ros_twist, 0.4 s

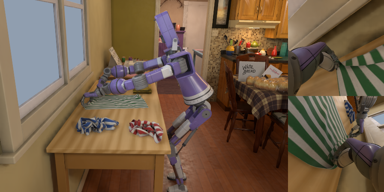R 725 -123 825, 53 0 -85, -8 100 -5, 0, tips 16 44 122, 21 57 125, 4 56 124, -12 52 122. L 765 158 832, 41 0 -91, -91 -9 -41, 0, tips 15 -43 123, 21 -56 125, 4 -54 124, -12 -51 122. Base. Camera 359 1862 1450, -2 -95 -30, -100 2 2

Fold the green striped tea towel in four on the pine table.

right_twist: {linear: {x: 0.000, y: 0.000, z: 0.000}, angular: {x: 0.00, y: 0.00, z: 0.00}}
right_gripper: {position: 0.017}
right_thumb: {thumb_x: -0.006, thumb_y: -0.052, thumb_z: 0.014}
right_index: {index_x: 0.000, index_y: 0.033, index_z: 0.009}
right_middle: {middle_x: 0.001, middle_y: 0.020, middle_z: 0.006}
right_ring: {ring_x: 0.000, ring_y: 0.024, ring_z: 0.000}
left_twist: {linear: {x: 0.000, y: 0.000, z: 0.000}, angular: {x: 0.00, y: 0.00, z: 0.00}}
left_gripper: {position: 0.000}
left_thumb: {thumb_x: 0.000, thumb_y: 0.000, thumb_z: 0.000}
left_index: {index_x: 0.000, index_y: 0.000, index_z: 0.000}
left_middle: {middle_x: 0.000, middle_y: 0.000, middle_z: 0.000}
left_ring: {ring_x: 0.000, ring_y: 0.000, ring_z: 0.000}
cmd_vel: {linear: {x: 0.000, y: 0.000}, angular: {z: 0.000}}
